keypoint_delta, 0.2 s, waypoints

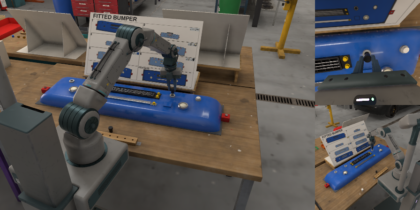R 85 769 1268, 11 99 -3, 96 -11 -25, 23. Base. Camera 890, 0 57 82, 100 0 0

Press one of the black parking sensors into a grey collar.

R500503499522497495478502506
